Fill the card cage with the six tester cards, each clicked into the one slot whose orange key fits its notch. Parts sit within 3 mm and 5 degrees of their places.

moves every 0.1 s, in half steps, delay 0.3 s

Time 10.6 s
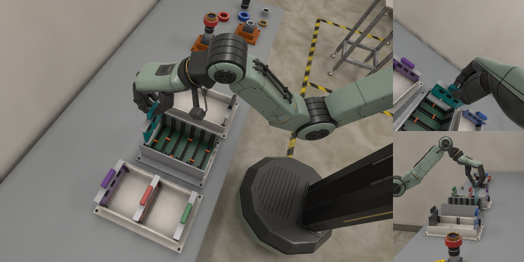C561 R483629333487599503406486532006t520543648i527569650m505568650r484563646e591625329

R508542506510500518500
R508546510508502520500
R504530504508502524500t501518494i499488496m500492497
R508530498512500528500
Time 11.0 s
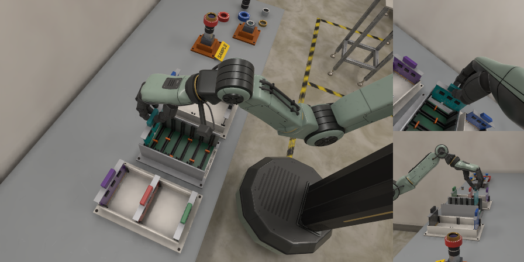C561 R484635332474596509409472530006t521544648i528570650m505568651r484563646e602632328

R510538494514500530500
R506546498510500520500i499486494m501490494
R500550504
R498546504t501513495i499482493m501487493
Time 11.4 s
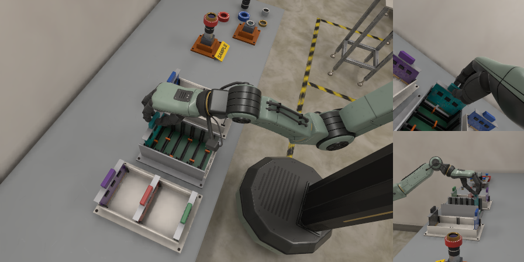C561 R485640333458589515415455529006t521545647i527572651m505570652r484563646e612637328

R498536502
R498528498t501511497m501485494
R496520496
R496506500
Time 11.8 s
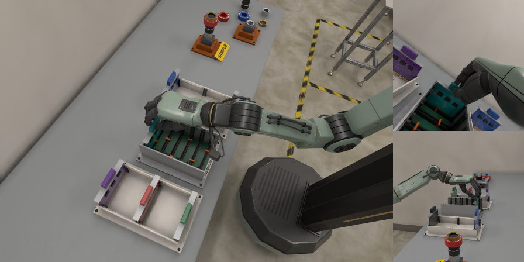C561 R485646333452586517418449527006t521548646i527574651m504572652r484563646e619641328

R498492502
R498492502
R500494502
hold
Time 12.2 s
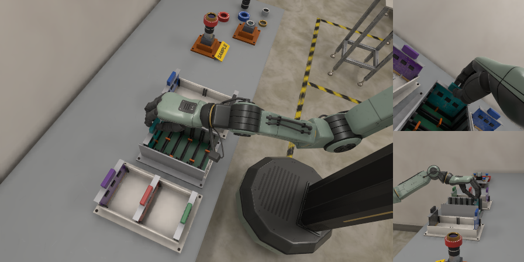C561 R485645333453586518418450527007t520546647i527573651m504571652r484563646e619640328

hold
R502496500t500507498i500492498m501493497
R502498500t500501500i500501500m500501500
R504496500t500499500r500501500
R504490498
